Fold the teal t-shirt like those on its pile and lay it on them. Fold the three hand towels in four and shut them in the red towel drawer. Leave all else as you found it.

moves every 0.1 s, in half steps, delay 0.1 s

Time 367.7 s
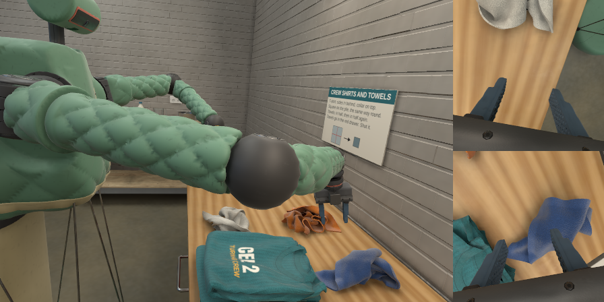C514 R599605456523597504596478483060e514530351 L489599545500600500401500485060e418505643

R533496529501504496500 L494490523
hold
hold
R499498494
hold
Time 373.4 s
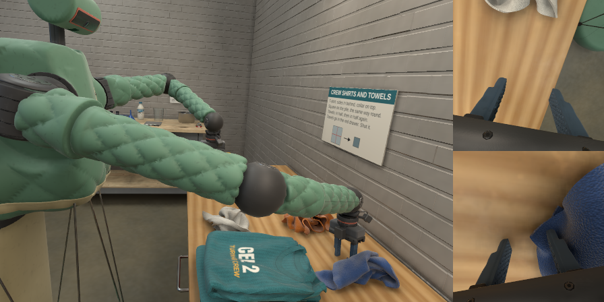C514 R614643459506599489548488413050e518552384 L488598552500600500401500485060e412504645

hold
R498498498
R498498498
hold
R498498498
hold
R498500498
R498502498
R497502496500500500491
R499502494502500500500
R501502492502500502482
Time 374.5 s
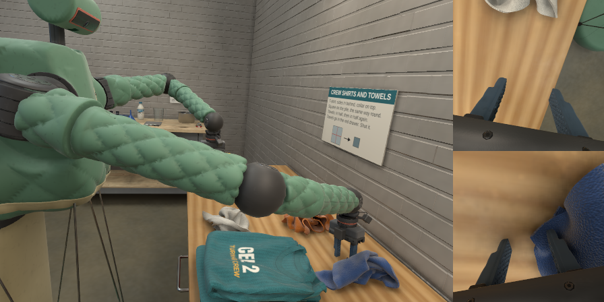C514 R614644459506599489548488413050e518552384 L488598552500600500401500485060e412504645

R504502487502500502500
R504500487504500501490
R505502483504500501500
R504502485504500501490
R504502485502500502500
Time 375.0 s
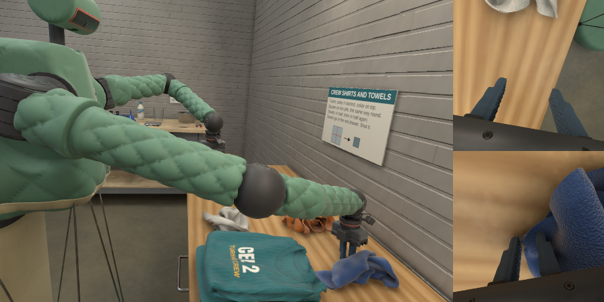C514 R615644456505600491548490413022e518552383 L488598552500600500401500485060e412504645

R502504488502500502494
R502504489502500502500
R499504494504500501500
R499504494
hold
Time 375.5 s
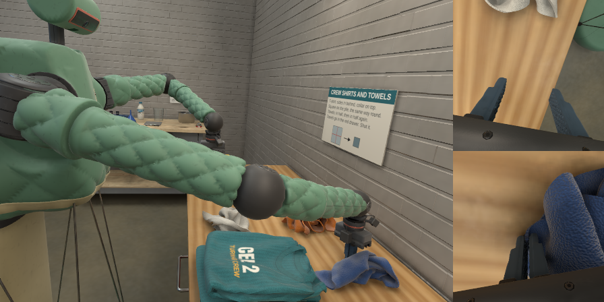C514 R617644454504600494548493413005e518553383 L488598552500600500401500485060e412504645

hold
hold
R497504496
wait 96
R495486497
R492466499
R490452502
